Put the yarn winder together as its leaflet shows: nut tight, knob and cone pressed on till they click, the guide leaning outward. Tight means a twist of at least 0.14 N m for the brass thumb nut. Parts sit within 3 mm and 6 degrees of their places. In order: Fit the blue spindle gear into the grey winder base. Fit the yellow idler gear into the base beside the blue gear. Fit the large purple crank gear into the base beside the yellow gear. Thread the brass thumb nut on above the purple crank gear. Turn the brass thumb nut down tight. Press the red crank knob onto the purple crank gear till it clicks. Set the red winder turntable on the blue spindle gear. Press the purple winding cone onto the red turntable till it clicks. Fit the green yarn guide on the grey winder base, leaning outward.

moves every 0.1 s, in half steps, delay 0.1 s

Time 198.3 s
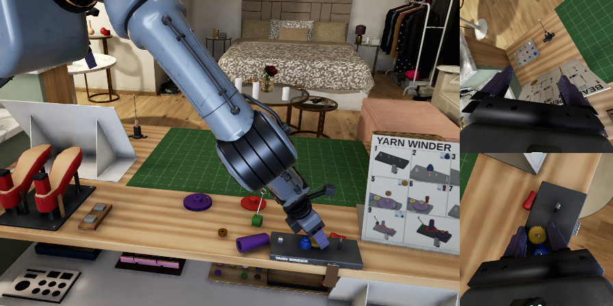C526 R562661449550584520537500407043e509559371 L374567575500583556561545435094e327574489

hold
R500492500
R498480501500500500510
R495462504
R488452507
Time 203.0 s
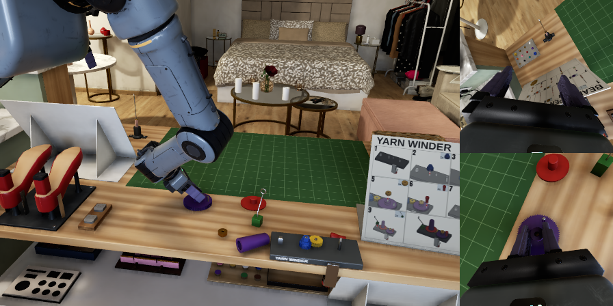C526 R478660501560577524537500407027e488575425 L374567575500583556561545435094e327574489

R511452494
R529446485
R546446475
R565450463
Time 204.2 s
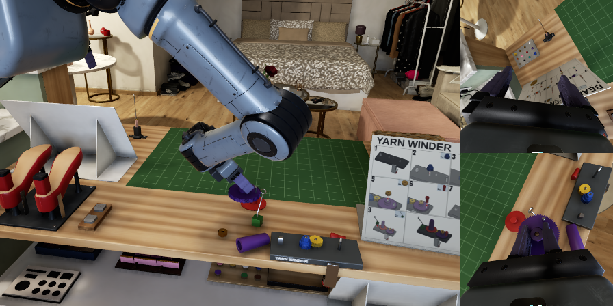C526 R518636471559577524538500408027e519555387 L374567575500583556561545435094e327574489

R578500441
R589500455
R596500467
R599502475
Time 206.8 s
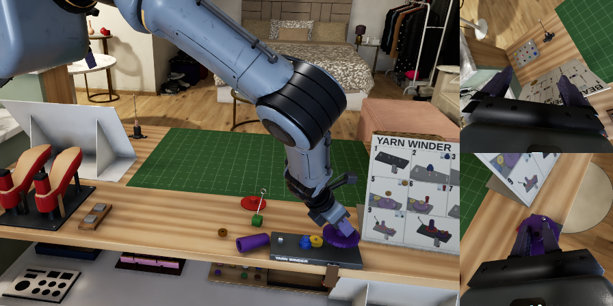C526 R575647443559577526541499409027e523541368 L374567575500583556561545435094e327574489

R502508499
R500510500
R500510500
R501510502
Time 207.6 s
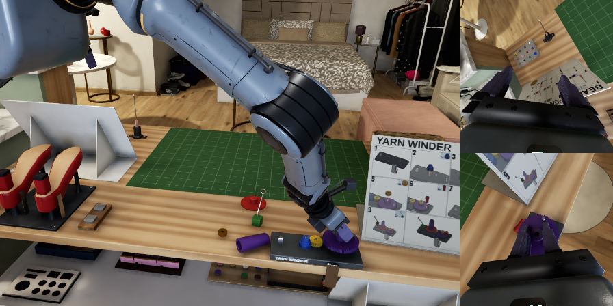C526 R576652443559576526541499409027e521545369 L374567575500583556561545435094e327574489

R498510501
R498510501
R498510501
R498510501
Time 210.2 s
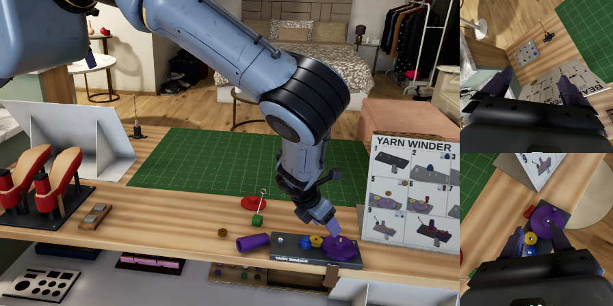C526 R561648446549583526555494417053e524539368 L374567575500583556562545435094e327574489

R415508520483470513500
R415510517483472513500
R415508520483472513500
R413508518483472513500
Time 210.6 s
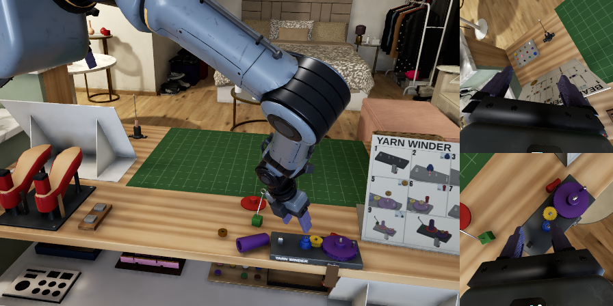C526 R542650451534591524573490433053e524541371 L374567575500583556561545435094e327574489

R415508517484472515500
R415508517482472516500
R418510517481472515500
R418514517483470513500
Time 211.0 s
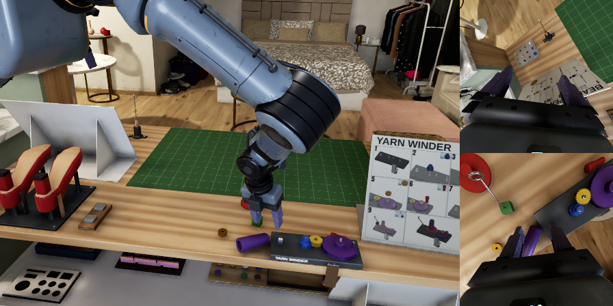C526 R523651455519597517587491452053e522548377 L374567575500583556561545435094e327574489

R421518515483470513500
R424520513483472513500e473548543
R431520512484474512500
R440520510486476511500
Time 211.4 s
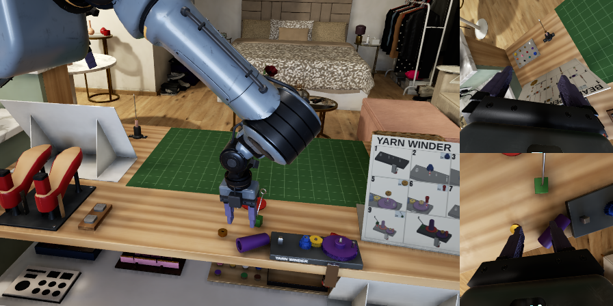C526 R506656459506600508596496473053e517557386 L374567575500583556561545435094e327574489

R456514508487482510500
R471510505492490506500
R484506502497494502500
R494502499498498501500
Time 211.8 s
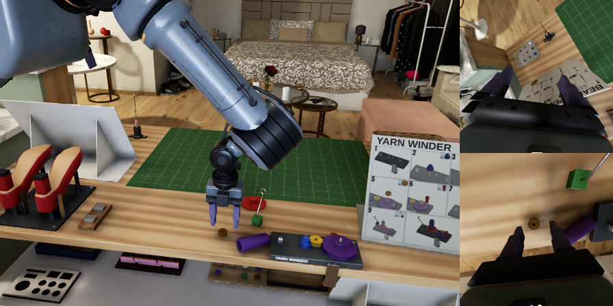C526 R497659460500600501599500485053e514561392 L374567575500582557561545435094e327574489

R500500500
hold
hold
hold
R500506500
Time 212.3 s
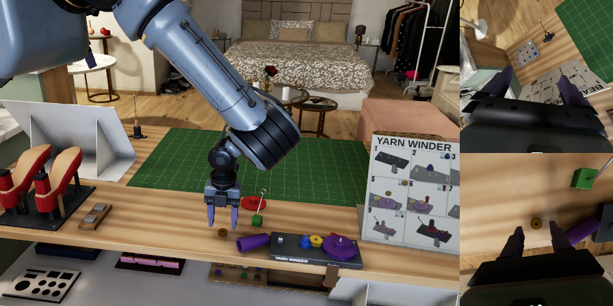C526 R496659460500600500599500486053e514561392 L374567575500583556561545435094e327574489

R500514500
R500526500
R500532503
R500524503499500498500
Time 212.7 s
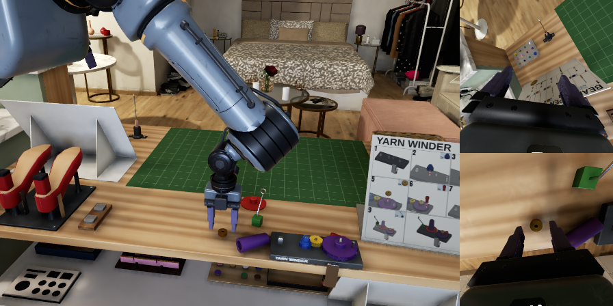C526 R497663460500600500599500485053e513563393 L374567575500583556562545435094e327574489

R500514500499500498460
R500508500500500500460
R502506499500500500460
R500502500
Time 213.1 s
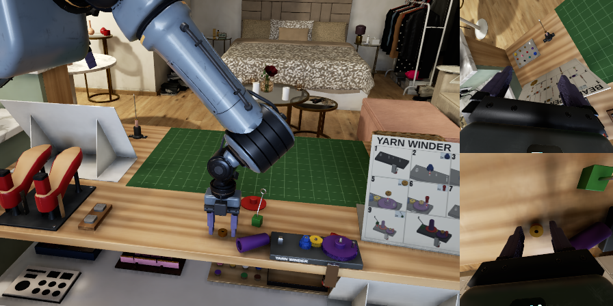C526 R497666461500600499599500486046e512564394 L374567575500583556561545435094e327574489

R500500500500500500461
hold
hold
hold
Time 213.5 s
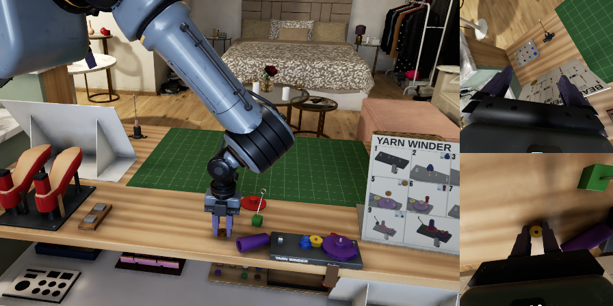C526 R497666461500600499599500486026e512564394 L374567575500583556561545435094e327574489

hold
R500490500
R500480500
R507466500
R518454497
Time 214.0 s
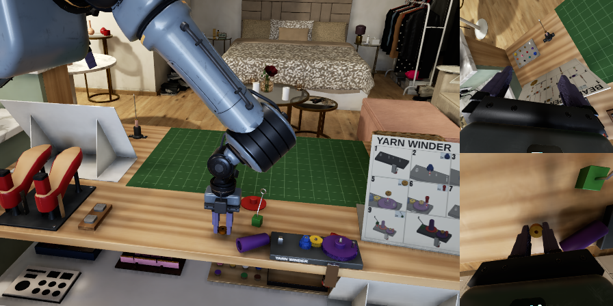C526 R497662461500600500599500486026e514562393 L374567575500583556561545435094e327574489

R538454491
R562462486
R584472481e529466478
R600480479
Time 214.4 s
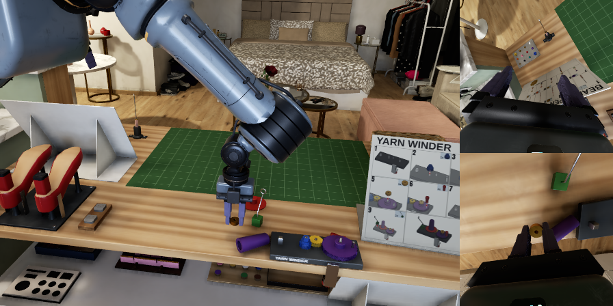C526 R510653458500600500599500486026e520555389 L374567575500583556561545435094e327575489

R605484476
R606482477
R606480477
R605480476
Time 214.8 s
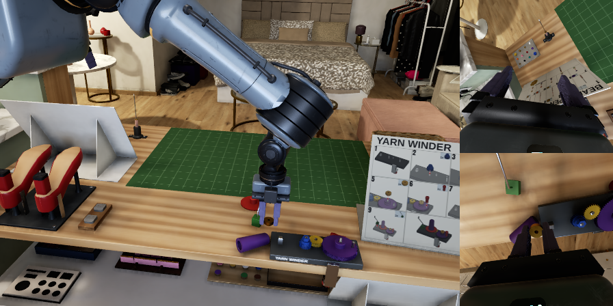C526 R533649452500600499599500486026e526547386 L374567575500583556561545435094e327575489

R606482477
R604486478
R600496476
R596506477
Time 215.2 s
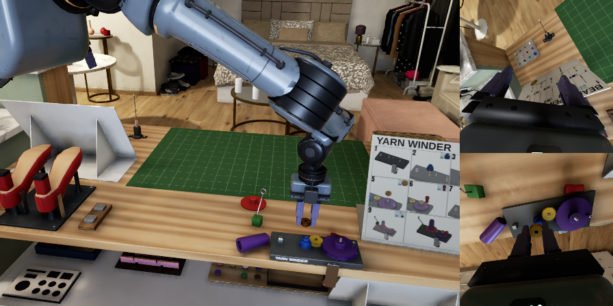C526 R556647446500600499599500486026e529542388 L374567575500583556562545435094e327575489

R584514481
R572516485
R550512490
R530508493
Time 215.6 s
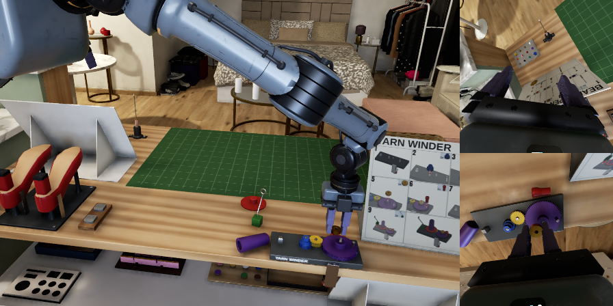C526 R572650442500600500599500486026e530543396 L374567575500583557561545435094e327575489

R515504496
hold
hold
hold
hold
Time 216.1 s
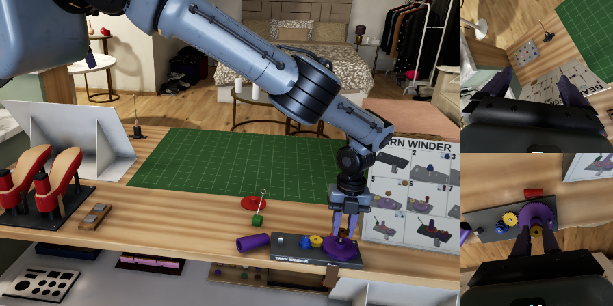C526 R574650442500600499599500486026e530543397 L374567575500583556561545435094e327575489

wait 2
R500502500
R499504498
R497506500
R499506498
R500508500
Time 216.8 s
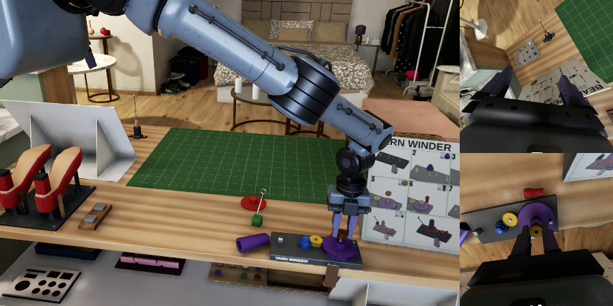C526 R574651442500600499599500486026e529543397 L374567575500583556561545435094e327575489

R500508500
R500506500
R500506500
R500508500
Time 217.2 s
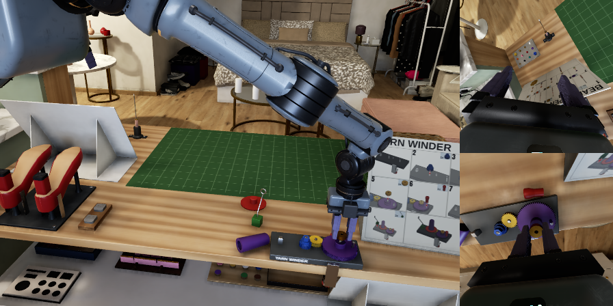C526 R574653442500600500599500486026e529544398 L374567575500583556562545435094e327575489

R500510500
hold
hold
R499504498502544499500
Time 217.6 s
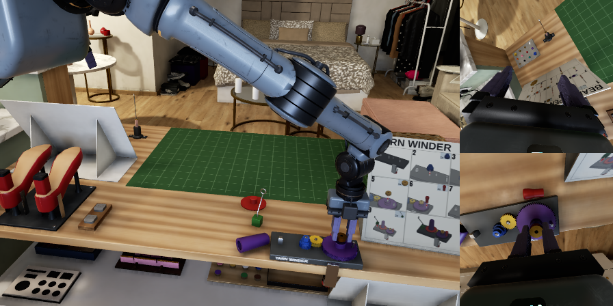C526 R574654442500600500599500486026e529545399 L374567575500583556561545435094e327575489

R499504498502588499500
R499504498500602500500e486522498
R499504498500604500500
R500504500500604500500
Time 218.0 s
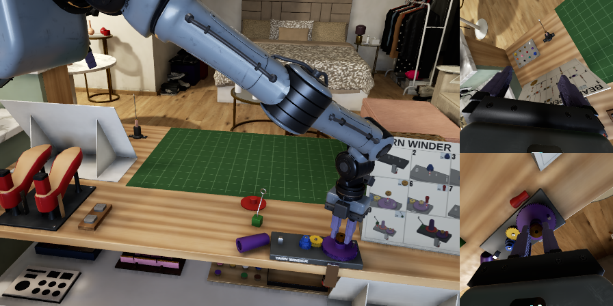C526 R574654442500600500565500424026e526548398 L374567575500583556562545435094e327575489

R500504500500604500500
R499502498500604500500
R499502498499604498500
R499502498499604498500
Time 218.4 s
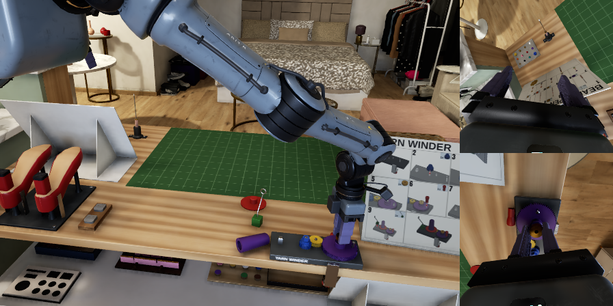C526 R574654442500600499491499400026e524552398 L374567575500583556562545435094e327575489

R499502498502604499500e482524499
R499502498500604500500
R499502498500602500500
R499502498500602500500
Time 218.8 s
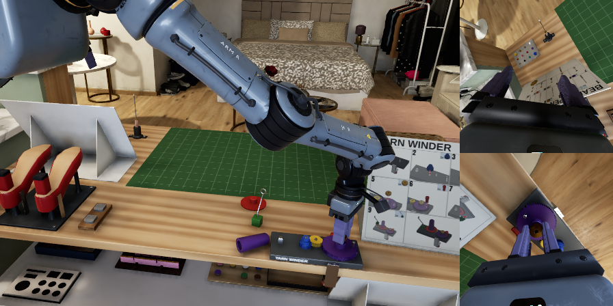C526 R574654442500600499423500437026e520556398 L374567575500583557562545435094e327574489

R499502498500604500500
R499502498500604500500
R499502498500602500500
R499502498499602498500e472526503
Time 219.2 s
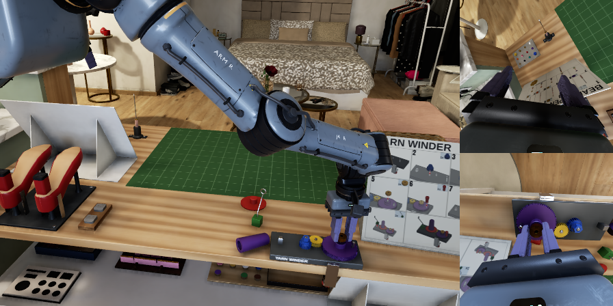C526 R574654442500600499401500511026e516560399 L374567575500583556562545435094e327574489

R499502498499602498500
R499502498502602499500
R499502498502604499500
R499502498500604500500
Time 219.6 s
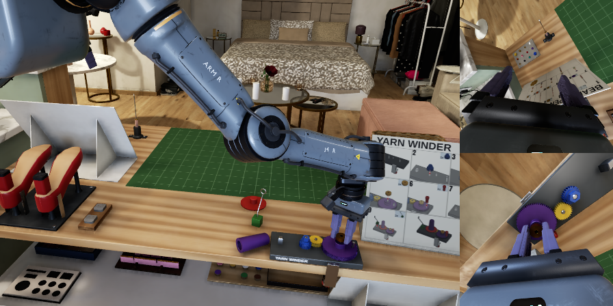C526 R574654442500600499438501579026e510566400 L374567575500583557562545435094e327574489

R499502498500602500500
R499502498500602500500
R499502498500602500500
R499502498500602500500
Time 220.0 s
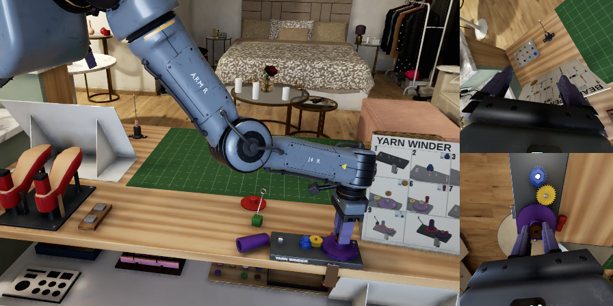C526 R574654442500600500513500599026e502571404 L374567575500582557562545435094e327574489

R499502498500604500500
R499502498500604500500
R499502498500602500500
R499502498500602500500
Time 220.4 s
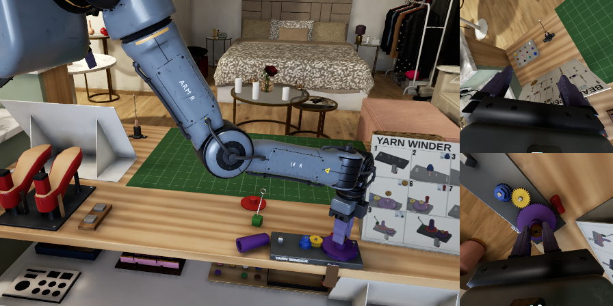C526 R574654442500600500580500561026e495575408 L374567575500582557562545435094e327574489

R499502498500604500500
R499502498500604500500
R499502498500596500510
R499502498499564498508
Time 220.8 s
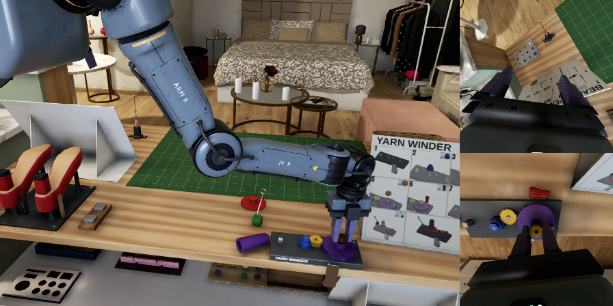C526 R574654442500600500599500487026e491577413 L375567575500582557562545435094e327574489

R499504498499528498500
R500502500502510499500
hold
hold
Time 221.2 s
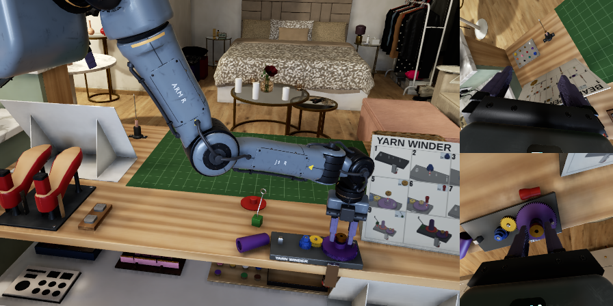C526 R574655442500600500596500474034e490577414 L374567575500583556561545435094e327574489

hold
hold
hold
R500500500498454501500
R500500500498410501500
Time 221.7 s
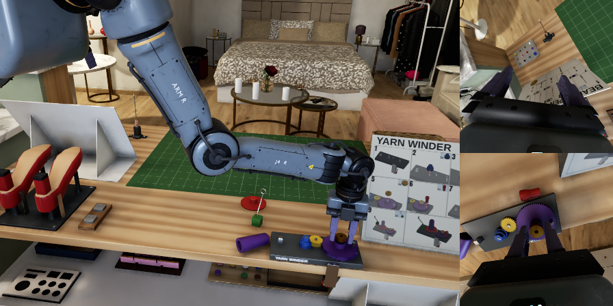C526 R574655442500600500599500488034e491577413 L374567575500583557561545435094e327574489

R500500497500396500500e518496474
R502500499501394502500
R500500500501396502500
R501500502501396502500
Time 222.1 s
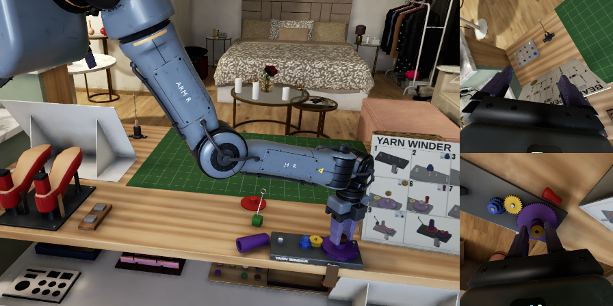C526 R574655442500600499577501564034e495575408 L374567575500583556562545435094e327574489

R500500500500396500500
R500500500501396502500
R500500500501396502500e541476481
R502498499501396502500
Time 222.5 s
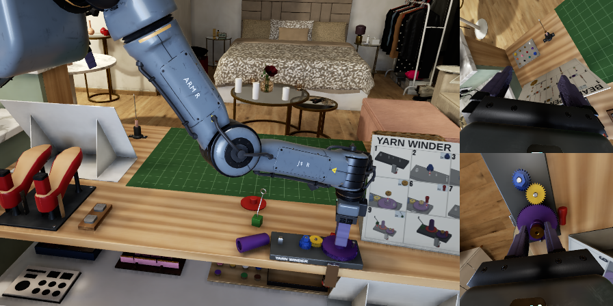C526 R574655442500600499507501600034e502571404 L374567575500583556561545435094e327574489

R500498497498396501500
R500500500500398500500
R498502501501398502500
R500500500500396503500
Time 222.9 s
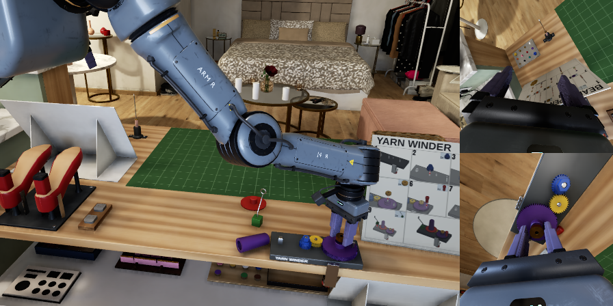C526 R574655442500600499433501574034e510566400 L374567575500583556561545435094e327574489

R503498500498396501500
R501498502500396500500
R499500498501396502500
R499500498500396503500
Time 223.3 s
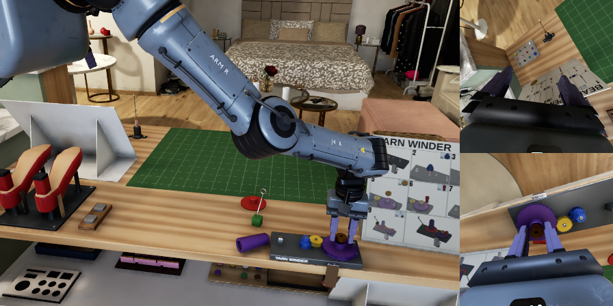C526 R574655441500600499400501502034e516560399 L374567575500583556561545435094e327574489

R501500502498396501500
R501500502500396500500
R500500500501396502500
R500500500501396502500
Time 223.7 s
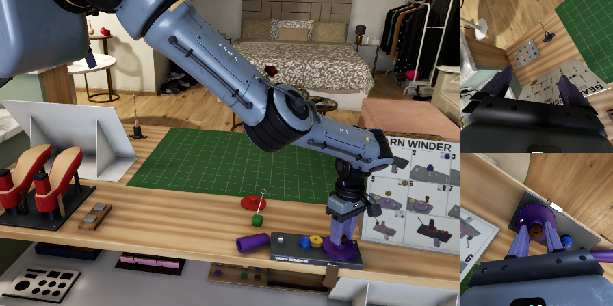C526 R574655441500600499429500429034e521555398 L374567575500583556561545435094e327574489

R501498502500396500500
R500500500500404500500
R500500500500440500500
R500500500500480500500
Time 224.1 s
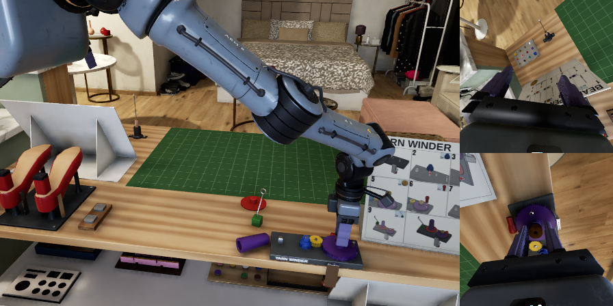C526 R574655442501600500488500401034e524552398 L374567575500583556561545435094e327574489

hold
R500500500500502500466
hold
R500500500500500500500
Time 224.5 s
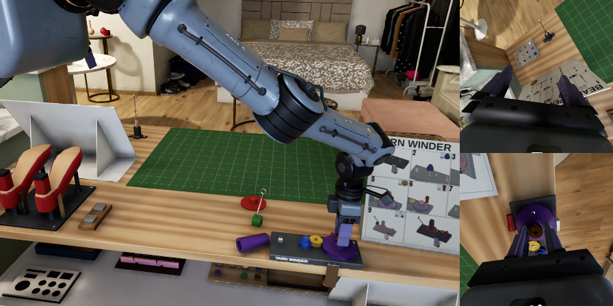C526 R574655442501600500489500401034e524551398 L374567575500583556561545435094e327574489

hold
hold
hold
R500500497500508500500
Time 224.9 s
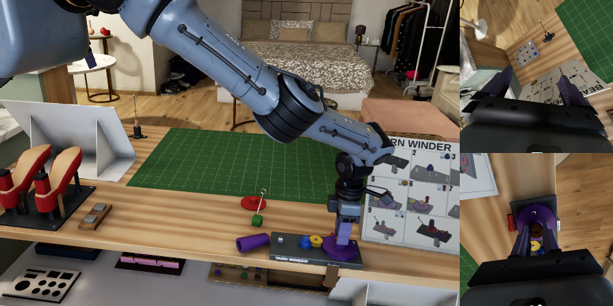C526 R574655442501600500489500401026e524551398 L374567575500583556562545435094e327574489

R500500497500544500500e489514498
R500500497500584500500
R500500497500600500500
R500500497500604500500
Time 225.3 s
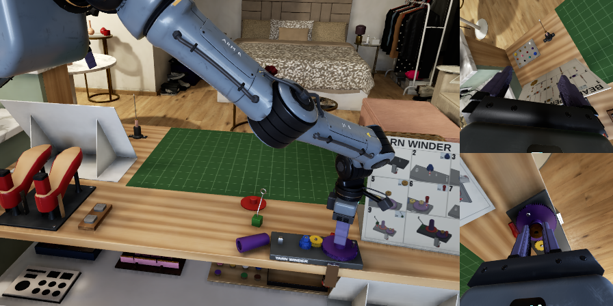C526 R574655442501600499440500420026e521555398 L374567575500582557561545435094e327574489

R500500497500604500500
R500500497500604500500
R500500497500604500500
R500500497499604498500
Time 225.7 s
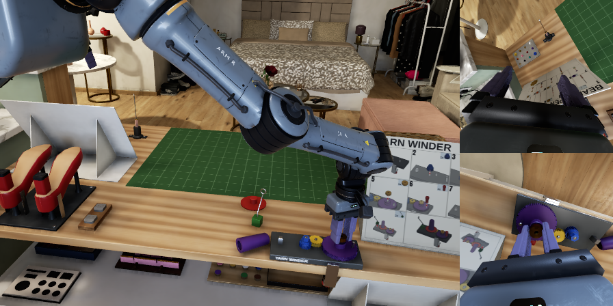C526 R574655442500600499401500487026e518559399 L374567575500582557561545435094e327574489

R500500497499604498500
R500500497500604500500e471528502
R499500498500604500500
R499498498500604500500
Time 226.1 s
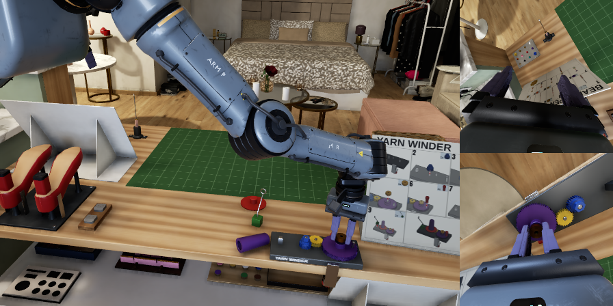C526 R574655442500600499422500563026e512564400 L374567575500583556561545435094e327575489

R499498498500604500500
R499498498500604500500
R499498498500604500500
R499498498500604500500
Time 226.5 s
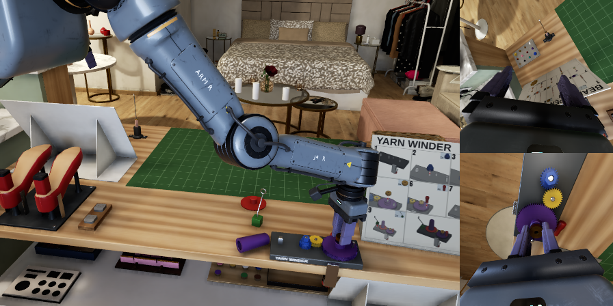C526 R574655442500600499491500600026e505570403 L374567575500582557561545435094e327575489

R499498498500604500500
R499498498500604500500
R499498498500604500500
R499498498500604500500
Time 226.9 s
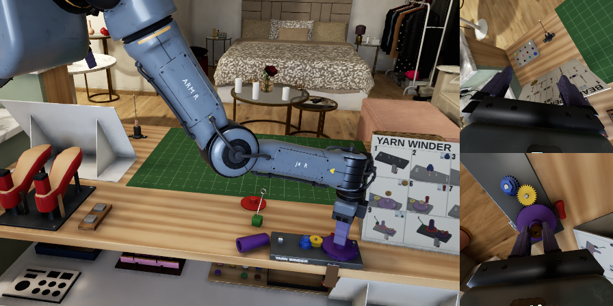C526 R574655442500600500565500576026e497574407 L374567575500582557562545435094e327575489

R499498498500604500500
R499498498500604500500
R499498498500604500500
R499498498500596500510
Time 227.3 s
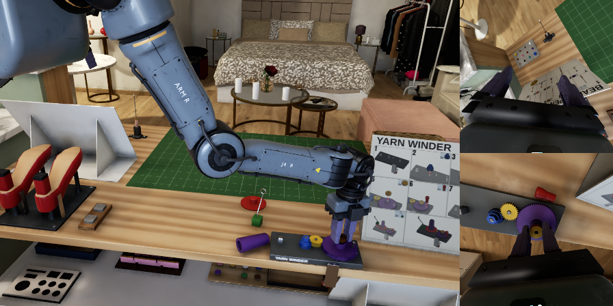C526 R574655442500600500600500505026e492577412 L374567575500582557561545435094e327575489

R499500498500564500508
R499500498500530500500
R499500498500510500500
hold
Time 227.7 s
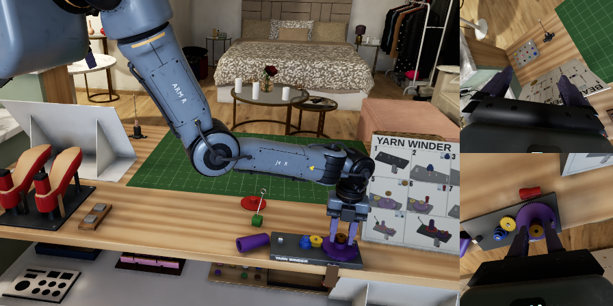C526 R573655441500600500597500474034e491577413 L374567575500583556561545435094e327575489

hold
hold
hold
hold
R501500502500456500500
